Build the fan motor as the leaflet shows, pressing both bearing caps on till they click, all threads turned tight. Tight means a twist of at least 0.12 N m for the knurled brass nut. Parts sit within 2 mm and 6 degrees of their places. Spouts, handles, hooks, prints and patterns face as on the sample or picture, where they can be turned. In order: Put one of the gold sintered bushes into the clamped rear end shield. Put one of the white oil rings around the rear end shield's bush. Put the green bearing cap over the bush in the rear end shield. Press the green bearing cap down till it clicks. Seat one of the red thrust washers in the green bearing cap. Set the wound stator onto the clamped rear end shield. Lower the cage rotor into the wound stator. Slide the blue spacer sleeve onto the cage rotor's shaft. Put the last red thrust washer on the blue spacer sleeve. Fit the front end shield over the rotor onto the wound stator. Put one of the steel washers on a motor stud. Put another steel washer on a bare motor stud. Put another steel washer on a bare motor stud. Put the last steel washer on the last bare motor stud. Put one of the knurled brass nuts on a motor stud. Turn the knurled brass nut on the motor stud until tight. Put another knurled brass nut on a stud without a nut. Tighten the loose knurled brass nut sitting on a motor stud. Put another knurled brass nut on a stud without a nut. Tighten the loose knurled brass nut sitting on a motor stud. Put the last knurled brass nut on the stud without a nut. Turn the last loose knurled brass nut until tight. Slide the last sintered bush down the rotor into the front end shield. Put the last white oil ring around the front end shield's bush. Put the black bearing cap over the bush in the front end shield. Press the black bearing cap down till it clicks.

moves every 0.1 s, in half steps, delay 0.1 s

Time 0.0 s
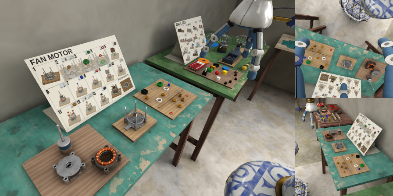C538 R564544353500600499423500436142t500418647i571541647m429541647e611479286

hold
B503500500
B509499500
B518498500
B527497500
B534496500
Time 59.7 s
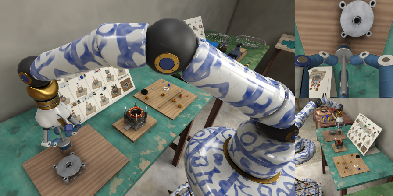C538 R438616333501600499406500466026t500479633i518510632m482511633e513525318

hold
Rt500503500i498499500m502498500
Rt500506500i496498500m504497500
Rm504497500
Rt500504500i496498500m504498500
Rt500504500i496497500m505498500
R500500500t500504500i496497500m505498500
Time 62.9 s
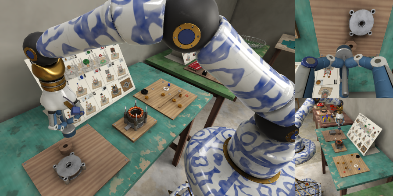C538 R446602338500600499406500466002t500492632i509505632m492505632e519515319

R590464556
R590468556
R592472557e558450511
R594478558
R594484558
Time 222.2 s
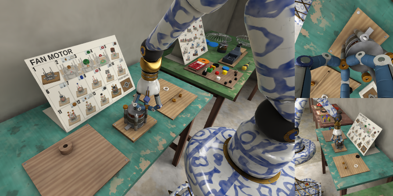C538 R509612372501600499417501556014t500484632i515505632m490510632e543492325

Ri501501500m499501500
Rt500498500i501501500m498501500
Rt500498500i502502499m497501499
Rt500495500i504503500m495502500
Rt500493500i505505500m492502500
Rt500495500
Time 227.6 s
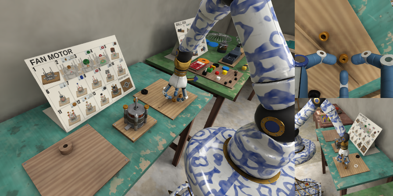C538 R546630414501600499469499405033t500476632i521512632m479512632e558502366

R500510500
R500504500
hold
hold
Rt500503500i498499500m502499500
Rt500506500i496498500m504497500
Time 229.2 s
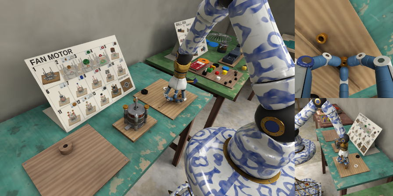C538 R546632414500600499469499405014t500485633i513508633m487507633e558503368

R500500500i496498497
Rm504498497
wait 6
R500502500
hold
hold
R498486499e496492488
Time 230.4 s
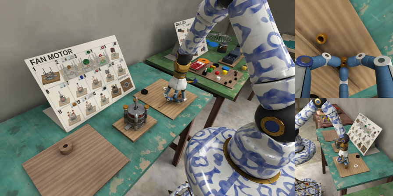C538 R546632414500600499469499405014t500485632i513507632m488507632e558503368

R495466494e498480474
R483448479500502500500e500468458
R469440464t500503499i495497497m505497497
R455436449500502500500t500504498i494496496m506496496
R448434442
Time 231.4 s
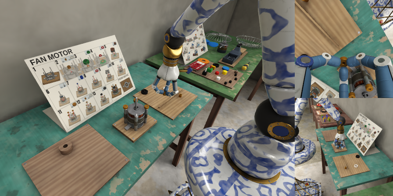C538 R526605390500600500465500406013t500485632i513507632m488507632e560487339

R434460427500502500500
R432468426500504500500
R432478423e487498466
R435494430499504502500
R442510437
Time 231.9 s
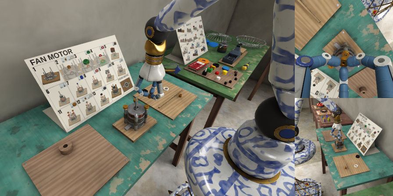C538 R508596369501600500463501407013t500485632i513507632m488507632e559485329

R459528454
R475538470
R486536485499502502500
R495528494
R498514499500500500500
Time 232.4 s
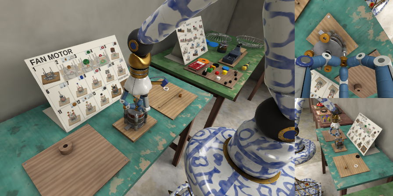C538 R499604360500600500461500408013t500485632i513507632m488507632e552488329

hold
R502500501
hold
hold
hold
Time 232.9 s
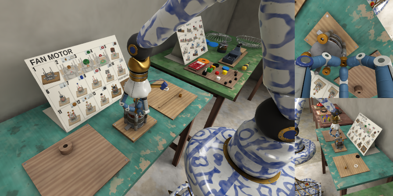C538 R499606360501600500461500408013t500485632i513507632m488507632e551488329

R497508500
R496516499
R497518500
R500516500498504499500
R500514500498520499500
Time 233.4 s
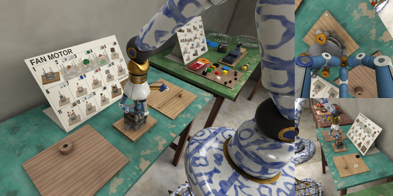C538 R499609360501600500460500408013t500484632i513507632m488507632e549490330

R499506502500540500500i495497497m505496497
R497502500502568501500
R497502500500584500500t500505497i493496496m505496496
R498502499500558500500
hold
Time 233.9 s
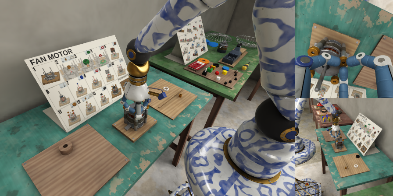C538 R499609360501600500419500441013t500484632i513506632m488506632e547490327

Ri494497496
hold
R500500500
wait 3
Rt500505497i495497496m505497497
Rt500502499i498499499m502499499
Rt500499500i501500500m499500500
Ri501501500m499501500
Rt500498500i502501500m498501500
Rt500497500i503502500m497502500
Rt500495500i505503500m495503500
Rm495503500
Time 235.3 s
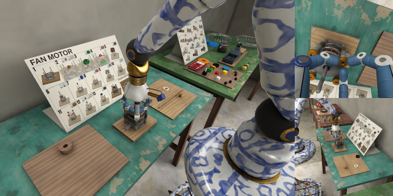C538 R499609360501600500418500442019t500481632i515508632m486507632e547490327

Ri503502500
Rm498502501
hold
Ri500501501
R500500500
R500502500
R503504502
R515504506
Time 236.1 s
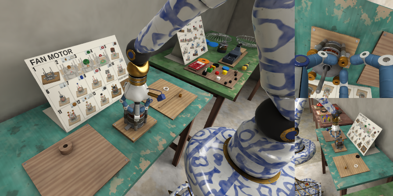C538 R499610360501600500418501442028t500478632i519511633m481511633e547490327

R529502508
R536500501
R540500489
R532502476
R519502467m506500498
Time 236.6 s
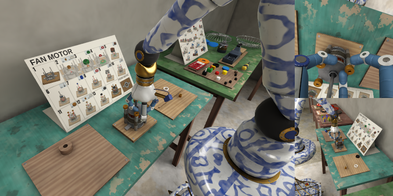C538 R507610360500600500418500443031t500478632i519511633m476510634e553487327

R496502468m506501498
R477502474m508506499
R465502490
R460502508m500507503
R467502523m498506503
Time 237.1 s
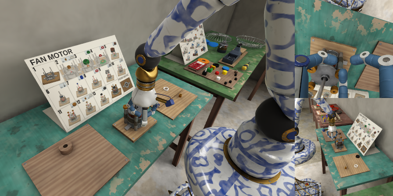C538 R503610355501600500418501442025t500478632i519511633m486510629e550489326

R478500531m495504504
R502500528m495503503
R525500517m497499501
R535500502m498497500
R540500489m500496499
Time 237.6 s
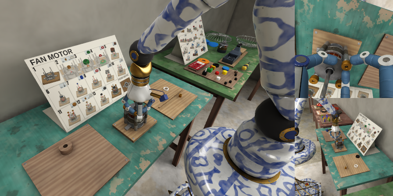C538 R502610361501600500418500442030t500478632i519511633m481515633e549490328

R532502476m504495498
R519502467m508497497
R496502468500500500500m508499497
R478502475m509504498
R465502490m506507501
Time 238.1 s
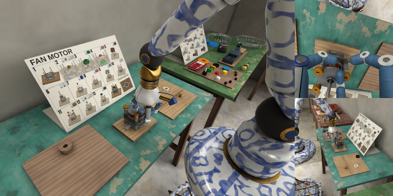C538 R508610357500600500418500443028t500478632i519511633m479504631e554487326

R461502507m501506502
R468502521m498506503
R477500533m494505504e477514508
R501500530m494504505
R523500519m495500503
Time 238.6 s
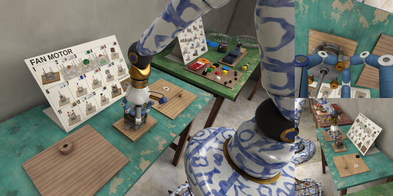C538 R500611360501600500418500443027t500478632i519511633m485513632e548490328

R537500504m497498501
R540500489m499497499
R533502474m503495497
R519502467m507497497
R496502468m508499497
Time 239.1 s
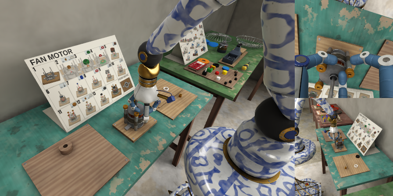C538 R507610360500600500418500443032t500478632i519511633m474510634e553487327

R477502474m509503498
R465502490m505506501
R461502507
R468502521m498505503
R477500533m494504504
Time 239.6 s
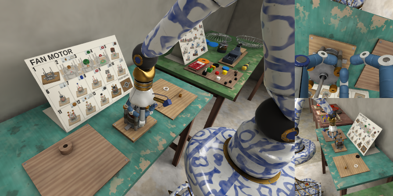C538 R502611356500600500418500443023t500478632i519511633m488509629e550489326

R501502530m493504505
R523500519m494500503
R535500502m497498501
R540500489
R532502476m503495498
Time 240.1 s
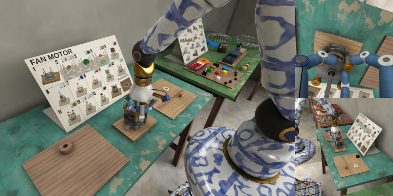C538 R505611361500600500418500443032t500478632i519511633m476514635e552488328

R519502467m507497497
R496502468m508499497
R480502473m511504497
R465502488m509508499
R459502506m504508501
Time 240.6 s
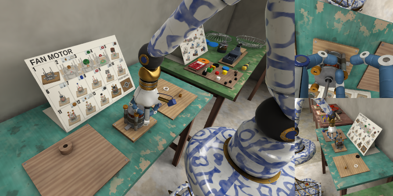C538 R506610355500600500418500443025t500478632i519511633m483505629e552488326

R467502523m500506503
R477500533m496505504
R502500528m495504504e491506506
R525500517m495500502
R536500501m496498501
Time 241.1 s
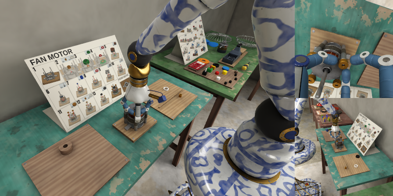C538 R500611360501600499418500443027t500478632i519511633m485514632e548490328

R540500489m498495499
R535502478m503493498
R525504468m509489496
R517504473m516486494
R515504481m524486492
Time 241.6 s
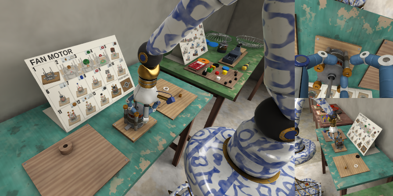C538 R507610358499600500418500443042t500478632i519511633m461519637e553487326

Rm529485489
Rm533484487
Rm536483485
Rm538484482
Rm539487480
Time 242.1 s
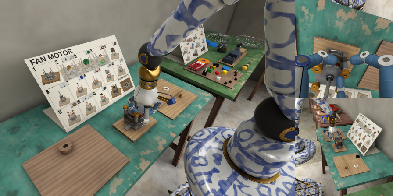C538 R507611358500600500418500443037t500478632i519511633m466507636e553487326

R501500491m520499489
R487500494m494508507
R477500491m485510512
R468498497m485509510
R463498511m491505505
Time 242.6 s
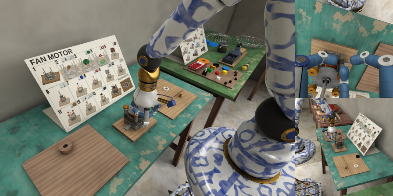C538 R505611355501600500418500443023t500478632i519511633m488507629e551488325

R468500524m493503503
R479502534m492502504
R503502531m491501504
R526500518m497500501
R536498501m501499500
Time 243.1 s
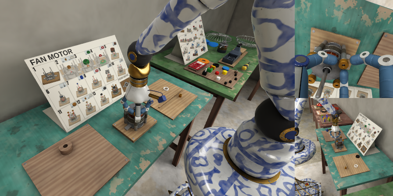C538 R500611361501600499418500443029t500478632i519511633m480512633e548490328

R537500489m502499499
R530502477
R520500468m509497496
R503496468m514496495
R487488474m519496494
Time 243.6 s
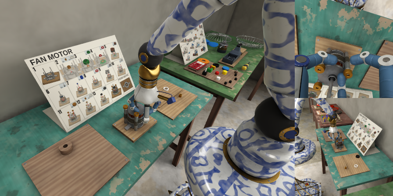C538 R507611358500600500418500443037t500478632i519511633m466511636e553487327

R471484489m521500494
R464486506m519505494
R464492516m513508496
R476506524500498500500m499505501
R486514517500488500500m494504503
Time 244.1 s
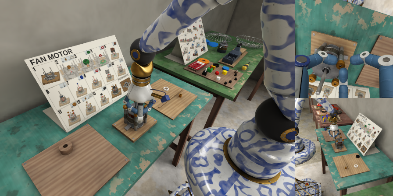C538 R500608359501600500418500443023t500478632i519511633m488508629e549489328

R494516505500472500500
R500510500500444500500m496501502e497502508
R501504498500416500500e505498511
R503504500502424501500
R502506501500450500500
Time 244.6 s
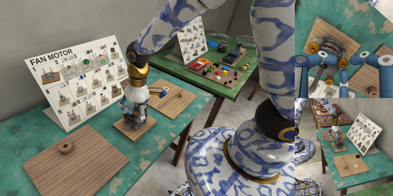C538 R499611360501600499447500415028t500478632i519511633m481511632e548490330

R500504500500474500500
hold
R500500500
hold
Rt500502500i498499499m501499500
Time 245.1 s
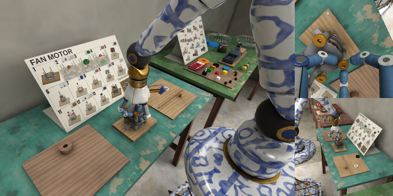C538 R499612360501600500469500405028t500478632i519511633m481511632e548490332

Rt500505500i495497499m504498500
Ri495497500
Rt500504500m504498500
Rt500503500i496498500m504498500
Rt500499500i500500499m504498500
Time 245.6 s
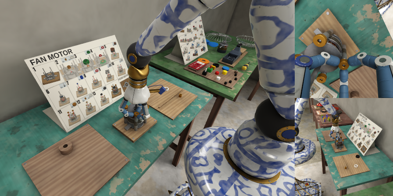C538 R499612360501600500469500405018t500483632i514508633m485509633e548490332

R500500500500502500500t500498500m504497500
R500500500500510500500t500503498i494496497m505497497
R500500500500520500500t500509495i488493492m510494492
R500500500500534500500t500509495i488493492m510494491
R500500500499548502500t500509495i487493491m512493491
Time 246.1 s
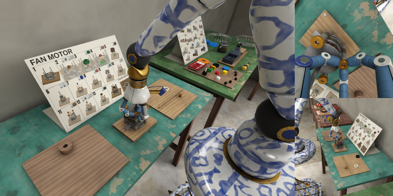C538 R499612360501600500455500411014t500484632i513507632m488507632e548491331

R500498500499554502500m511493491
R500498500500554500500i486495491m510492492
R500498500500554500500t500510494i484495489m511490490
R500498500500554500500t500511493i481495488m512488489
R500498500500554500500t500513492i480495486m513486487e491504481
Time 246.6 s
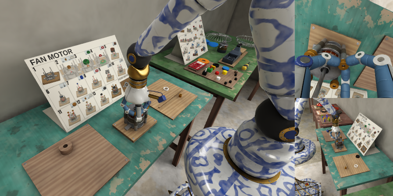C538 R499612360501600500417500444013t500484632i514504632m491510631e546491329

R500498500500554500500m511485487
R500498500500556500500t500512492
R500498500500556500500m510484488
R500498500500554500500i480497487
R500498500500554500500
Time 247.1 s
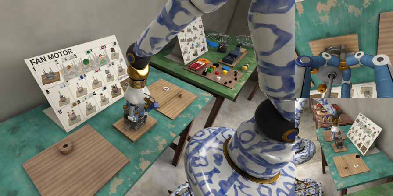C538 R499612360501600500400501492013t500484632i514503631m492511631e544492325

R501498498500538500500m509482488
Ri478499486
hold
Ri478500486m509481487
Rt500511493i481500488m511486488
Rt500505497i492499496m505494496
Rt500499500i500500501m501500500
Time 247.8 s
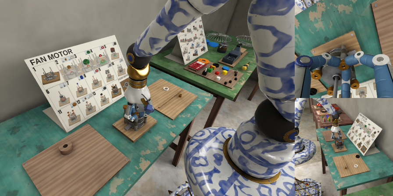C538 R499612360501600500400501508013t500484631i514503631m492511631e544492324

Ri500501500m499500500
Rt500498500i500502500m498499500
R500500500t500498499i501502499m497499499
Rt500496500i504504500m495501500
Rt500494500i505506500m491501500
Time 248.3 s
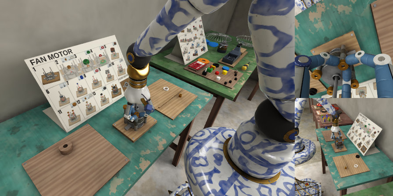C538 R499612360501600500400501508019t500481632i516504632m489512632e544492324

Rt500496501i504506501m491500501
Rt500499501i502504501m494499501
Ri500503500
hold
R500498500i500501500m500499500
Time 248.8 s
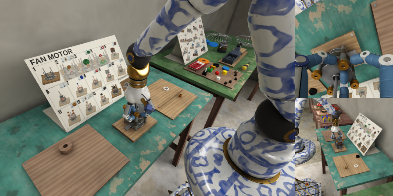C538 R499612360501600500400501508030t500477633i520511632m480512633e544492324

R500486500
R500470500
R502450501
R505434503500502500500
R516436516500504500500
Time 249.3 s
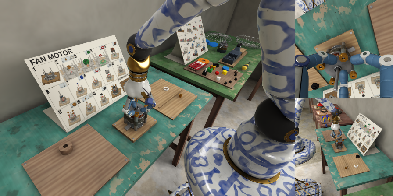C538 R499602361500600500400500509029t500477633i520511632m480511633e550488322

R527448531500508500500
R545468551498514499500
R561486567498518499500
R568504574500520500500e506498519
R570516578501522498500
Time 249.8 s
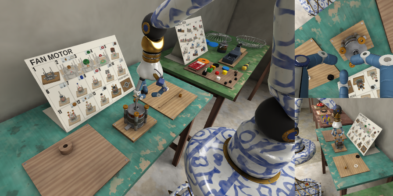C538 R512595375500600499402500522029t500477633i520511632m480511633e558485326

R570524578501522498500
R568530577500522500500
R566534576501520498500
R565538575501520498500
R566540573503520500500
